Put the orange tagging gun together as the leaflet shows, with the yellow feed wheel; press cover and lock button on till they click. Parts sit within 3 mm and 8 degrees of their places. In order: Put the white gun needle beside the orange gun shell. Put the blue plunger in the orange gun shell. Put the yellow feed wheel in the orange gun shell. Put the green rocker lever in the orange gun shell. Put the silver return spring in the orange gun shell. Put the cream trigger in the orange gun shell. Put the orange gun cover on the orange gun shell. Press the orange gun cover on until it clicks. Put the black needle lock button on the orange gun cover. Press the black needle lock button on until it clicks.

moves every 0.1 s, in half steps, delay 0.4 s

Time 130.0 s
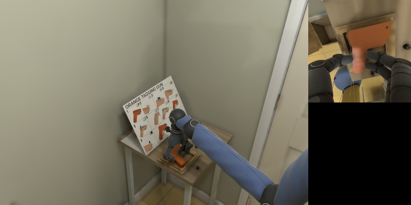C535 R525755496502600503581496558031t500472659i515525660m485525660e606706394

R504506498
R502508498
R500506498
R500502498
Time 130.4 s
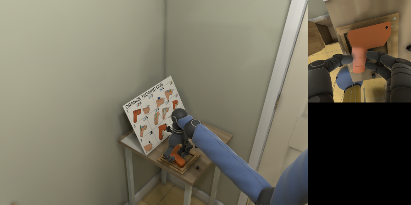C535 R525756496498600500581501558031t500472659i515525660m485525660e602706391

hold
hold
Rt500502499i500499500m500499500
Rt500500499i500499500m500499500
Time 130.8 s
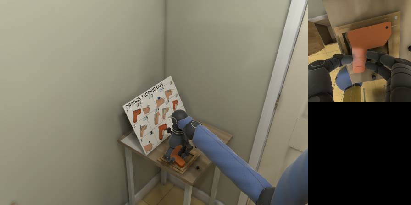C535 R525758496499600500581501558031t500472659i515525660m485525660e603707391

Rt500498500i500502500m500502500
Rt500497500i500503500m500503500
Rt500495500i500505500m500505500
Ri500505500m500505500
Rm500504500
hold
Ri500501500
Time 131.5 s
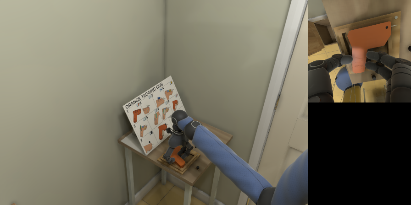C535 R525758496499600500581501558035t500470659i515527660m485527660e603707391

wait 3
R500486498
R500476498
R500480498
hold
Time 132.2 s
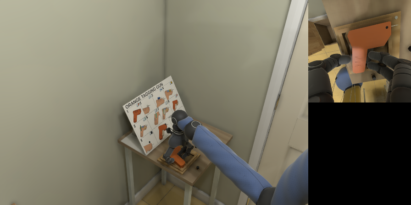C535 R525758496499600500581501558043t500466659i515531660m485531660e603707391

hold
hold
R498496504t500510500i500492500m500492500
R493496511t500514500i500488500m500488500
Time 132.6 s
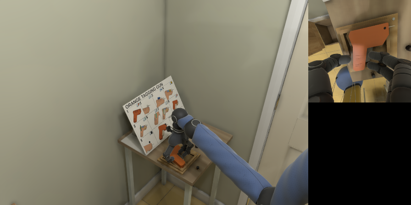C535 R525755496498600500581501558043t500466659i515531660m485531660e603706391

R491498515500500502500i500488500m500488500
R491498515t500508499i500488500m500488500
R489496515t500506500i500495500m500495500
R488496517500500500500t500505500i500495500m500495500
R491498515t500498499i500497499m500497499
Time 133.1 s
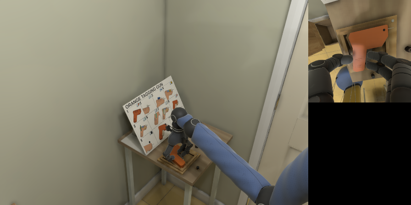C535 R524755498499600500581501558029t500474659i515525660m485525660e602706393

R493496513500500502500t500504495i500491496m500491496
R495498508t500501499i500499499m500499499
Rt500507497i500496498m500496498
R502498498t500500502i500503502m500503502
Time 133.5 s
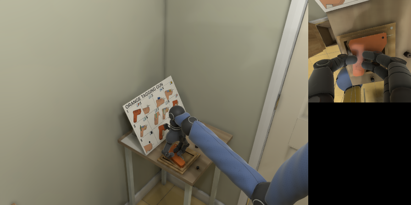C535 R521756501498600500581502558010t500484659i515515660m485516660e599705396

R502500498t500501500i500499500m500499500
R500502498t500498503i500503502m500503502
R500504498
R500506498
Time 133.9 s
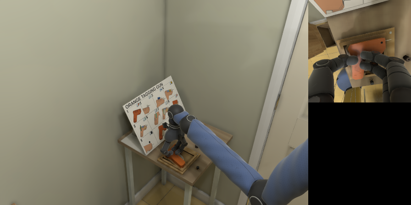C535 R520756503497600499581503558003t500486656i515511658m485511658e597704398

R500506496
R500506496
R502510496
R502514498
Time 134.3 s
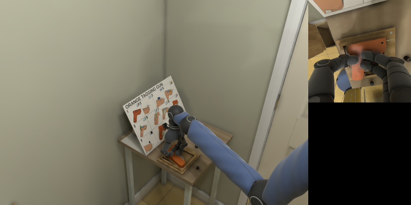C535 R520757504497600499581503558004t500486658i515512659m485512660e597704398

R500518498
R500520496i500501502m500501502
R500522496
Rm500502502
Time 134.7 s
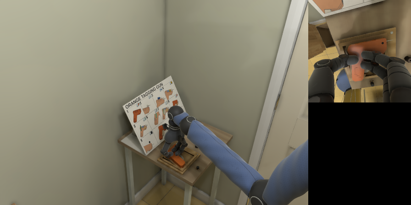C535 R520758504497600500581503558005t500486658i515513659m485513659e597704398

R500522496t500502500i500500501m500500501
Rt500504499i500498500m500498500
Rt500506498i500496499m500496499
Rt500506498
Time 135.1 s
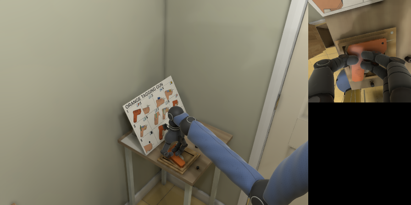C535 R520758504497600500581502558005t500486657i515513659m485513658e597704398

Rt500503499
R499514494t500500501m500499502
R499500494i500500503m500500503
R499484494t500497502i500501503m500501503
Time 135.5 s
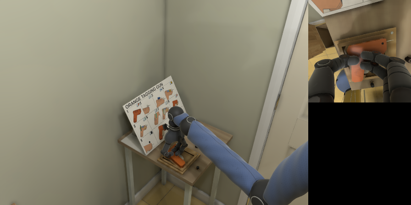C535 R520759504497600500581502558000t500489656i515511657m485511657e597704398

R499466494t500497503
R501450494t500495503i500504502m500503502
R502452496m500503502
R502462496
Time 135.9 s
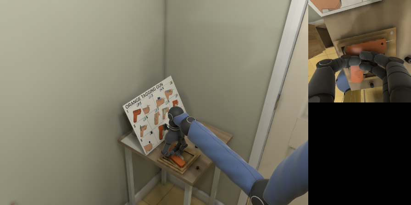C535 R520759504497600500581502558000t500492655i515509656m485509656e597704398

R502478498
hold
hold
hold
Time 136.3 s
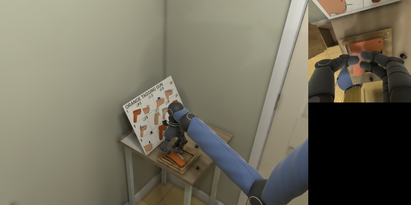C535 R520751503497600500581503558003t500487658i515512659m485512659e597704398

Rt500499501i500500501m500501501
Rt500490509i500509508m500509508
Rt500468519i500532519m500533519
Rt500443520i500553519m500553519
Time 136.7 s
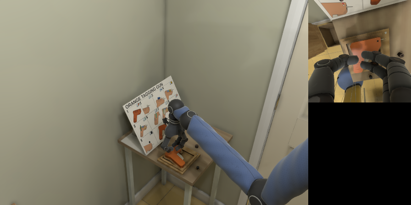C535 R520748503497600499581503558004t500486658i515513660m485513660e596704398

Rt500438509i500560510m500561510
Rt500454499i500542501
Rt500476495i500524496m500525496
Ri500512497m500511497
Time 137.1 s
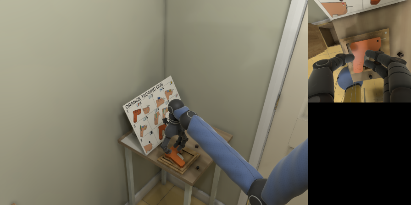C535 R520748503497600499581503558045t500466674i515533675m485533675e596704398

hold
R504496496t500504500i500497499m500498499
R519498486500504500500t500512500i500488500m500489500
R536500475500508500500t500513500i500489500m500489500
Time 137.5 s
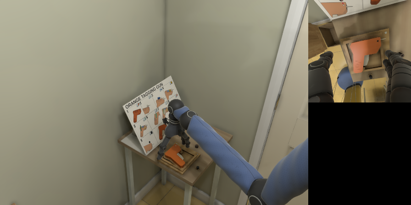C535 R520748503497600499581503558153t500410677i515585679m485586679e596704398

R547500470500510500500t500510500i500489500m500489500
R551500467500512498500t500507500i500489500m500490500
R549500466500512498500t500506500i500489500m500490500e529510467
R549500466500510498500t500506499i500489499m500490499
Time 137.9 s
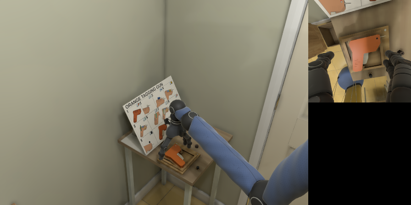C535 R523749502497600499582503557142t500417677i515581679m485581679e597704397

R551500467500508498500t500506500i500489500m500490500
R553500467500506498500t500507500i500488500m500489500
R551502467t500508500i500488500m500488500
R549504468t500509500i500488500m500489500
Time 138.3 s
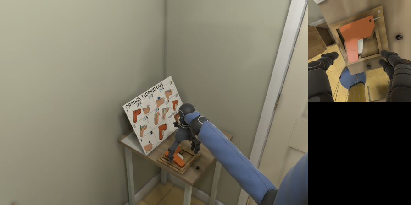C535 R532749496498600500586502550121t500426677i515569678m485570679e605707389

R547506470t500509500i500488500m500488500
R536506475t500509500i500488500m500488500
R521504486t500509500i500488500m500488500
Rt500509500i500488500m500488500
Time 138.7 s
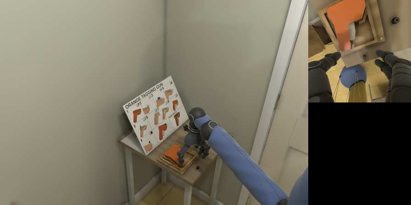C535 R545750489498600500589502546096t500436677i515553678m485555678e612709381

Rt500511500i500488500m500488500
R500496498t500512500i500488500m500488500
Rt500512500i500488500m500487500
Rt500512500i500495500m500489500
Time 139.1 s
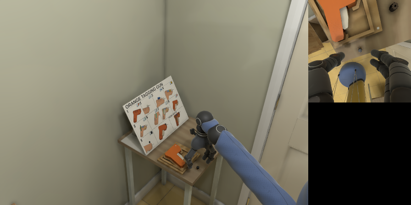C535 R552752485498600500589501546071t500447677i515539678m485541678e617710374

Rt500513500i500495500m500494500
Rt500513500i500496500m500496500
Rt500502500i500498500
Rt500508497i500491498m500492498
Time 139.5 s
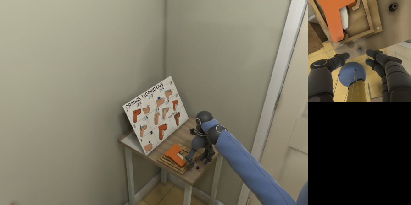C535 R552752485499600500589501546046t500459677i515526678m485528678e617710374

Rt500505500i500499500m500499500
Rt500508498i500495498m500495498
Rt500514495i500491496m500491496
Rt500500501i500503501m500503501
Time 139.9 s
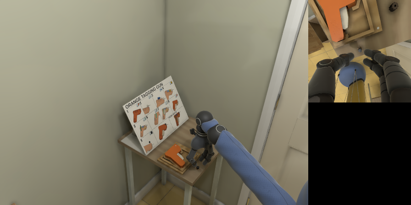C535 R552752485499600500589501546027t500472677i515521678m485521678e617710374

Rm500506502
hold
hold
Rt500499500i500501500m500501500
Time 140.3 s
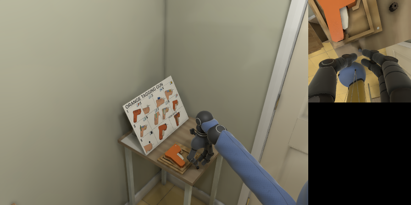C535 R552751485499600500589501546006t500485673i515513675m485513675e617710374

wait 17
R502518498500504500500
R504538498
R504540498
R502530498
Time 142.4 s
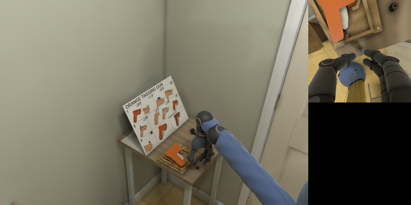C535 R552752485499600500589501546020t500478677i515521678m485520678e617710374

R500516498
hold
hold
hold
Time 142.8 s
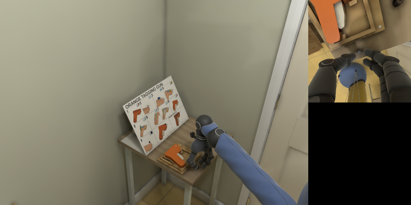C535 R552757485499600499589501545020t500478677i515521678m485520678e618710374

R502494498
hold
R500496498
hold
hold
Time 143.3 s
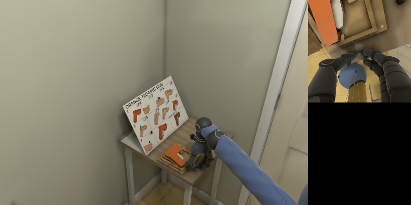C535 R552761485499600500589501545020t500478677i515521678m485520678e618710373

Rt500504500i500496500m500496500
Rt500505500i500495500m500495500
Rt500505500i500495500
Rt500505500i500495500m500495500
Rt500505500i500495500m500495500
Rt500505500i500495500m500495500
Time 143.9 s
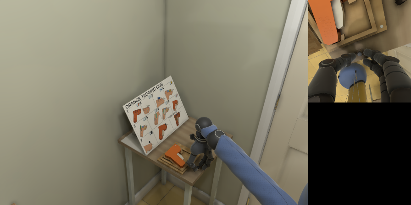C535 R552760485499600500589501545020t500478677i515520678m485520678e618710374

Rt500499500i500500499m500495500
Ri500500499m500495500
Rt500503499i500497499m500499500
Rt500505499
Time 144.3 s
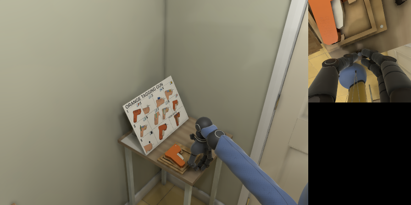C535 R552760485499600500589501545007t500485677i515514678m485514678e618710374

hold
Ri500496499
R502496498
R502484498m500500499
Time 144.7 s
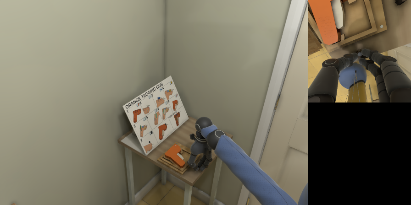C535 R552760485499600500589501545005t500485677i515514678m485509678e618710373

R500472498
R500464498e489500505
R500464498e489500505
R500474498e491500505
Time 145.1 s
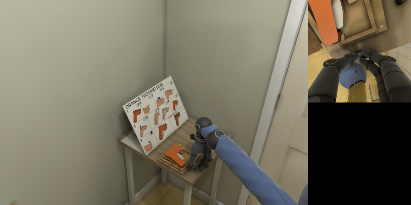C535 R552760485499600500589501545003t500486677i515514679m485510678e618710373

R500488498500502500500e495500506
Re496500504
hold
hold
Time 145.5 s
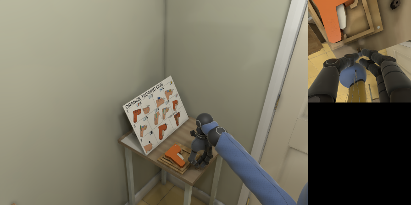C535 R552754485499600500589501545003t500486677i515514679m485510677e617710374

R491484509
R479470526
R461472553
R445484573
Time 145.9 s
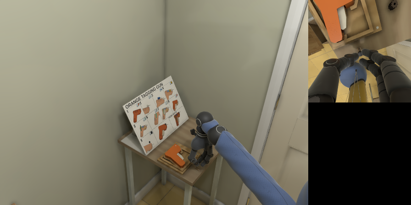C535 R552753485499600500590501544003t500486677i515514679m485510677e617710374

R436490584
R436494584
R438496581
R443498575
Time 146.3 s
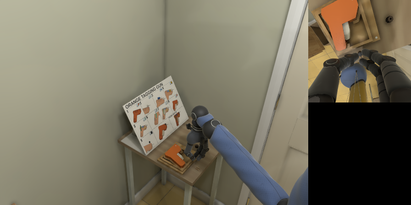C535 R545749493499600500590501544003t500487677i515514679m485510677e613709381

R457504556502498500500
R473510534
R489506513
R498500502
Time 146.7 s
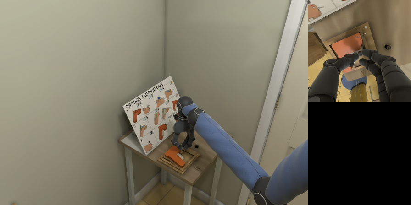C535 R533749510499600499590501544003t500487677i515514679m485510677e601704401

R502496498502500502500
hold
R500498498
R500502498
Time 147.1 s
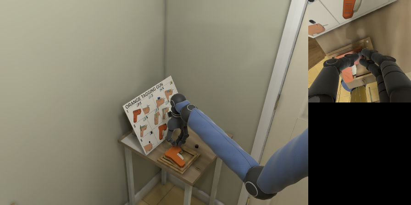C535 R525751519500600499589501545003t500487677i515514679m485510677e596700410

R500506498
R500506496
R500502496
hold
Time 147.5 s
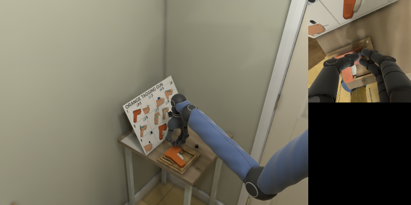C535 R525751519499600500589501545003t500487677i515514679m485510677e596700410

R502498498
hold
hold
R500498498t500502499i500497499
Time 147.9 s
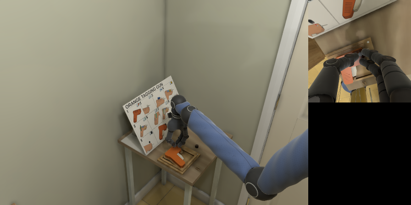C535 R525752519499600500589501545003t500487677i515514679m485510677e596700409

Rt500501500i500499500
Rt500499500i500501500m500501500
Rt500498500i500502500m500503500
Rt500496500i500504500m500504500
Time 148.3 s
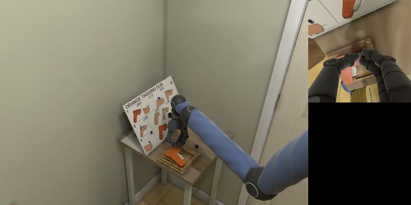C535 R525752519499600500589501545003t500487677i515514679m485510677e596700409

Rt500495500i500504500m500505500
Rt500492500i500506500m500508501
Rt500493500i500503500
Ri500501499
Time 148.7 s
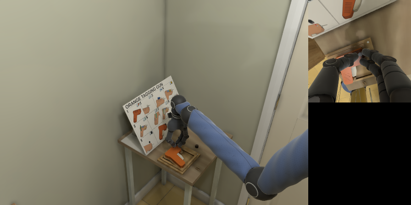C535 R525753519499600500589501545007t500485677i515516679m485511677e596700409

Rt500499499m500502500
Rt500501499
Rt500501500m500501500
hold
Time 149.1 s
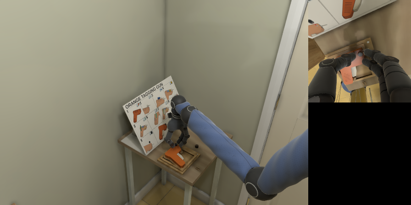C535 R525753519499600500589501545019t500478677i515521679m485518678e596700409

hold
R502488498
R502478498
R500474498
R502478498
R512486505
R521494514
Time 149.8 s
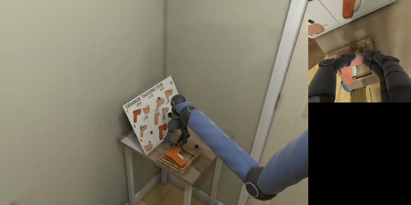C535 R525751519499600500589501545021t500477677i515520678m485520678e596700409

R524498518
R522498518
R513498509
hold
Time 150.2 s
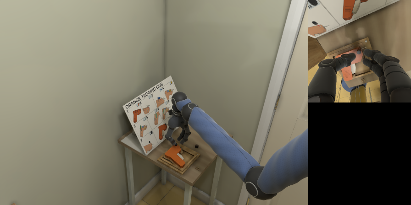C535 R526748519499600500589501545021t500477677i515520678m485520678e596700410

hold
R502498498
R502502498
R500504498
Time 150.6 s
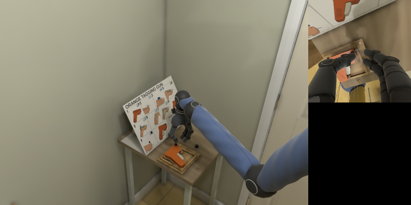C535 R530749523499600500589501545021t500477677i515520678m485520678e597700412

R500504498
R500504498
R502508498
R502510498
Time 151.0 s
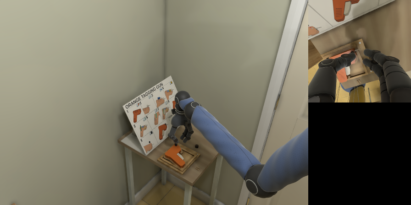C535 R530750523499600500589501545021t500477677i515520678m485520678e597700412

hold
hold
Rt500500501
hold
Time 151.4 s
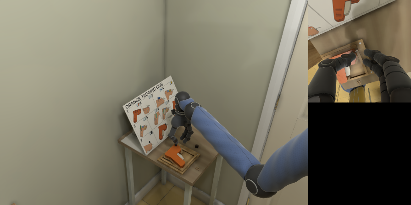C535 R530750523498600500589502545020t500478676i515520678m485520678e597700412

hold
R505488490506500501500t500490501i500509500m500509500
R510472479514500505500t500479500i500517500m500518500
R520470460531498513500t500479500i500518500m500519500
R531478443544496520500t500488499i500513500
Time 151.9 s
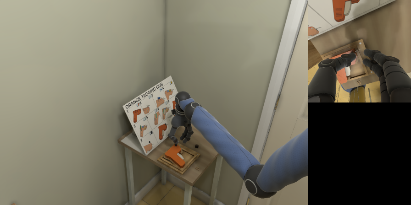C535 R530750523498600499589502545020t500478676i515520678m485520678e596700411

R536486435548496523500t500497500
R532490441544498522500m500502500e606526379
R529494448540496522500t500501500e618514400
R529496450540496522500e627504407
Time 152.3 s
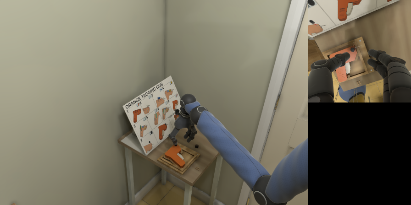C535 R533747519491599515589502546056t500458677i515537678m485537678e603704402

R527496450540496522500e623494409
R525494450540496522500e613486412
R525494448538496522500e613478424
R522494454536496519500e600476437
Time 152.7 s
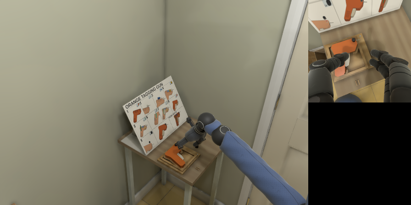C535 R540744507475586544588501548061t500458677i515541678m485541678e627710377

R519496464531498517500e582478457
R510498479517498510500e548486480
Re518494496
hold
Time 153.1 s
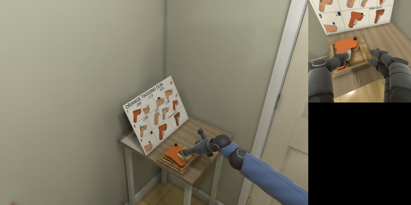C535 R545743499464570562587500550060t500458677i515541678m485540678e653708360

hold
hold
hold
hold
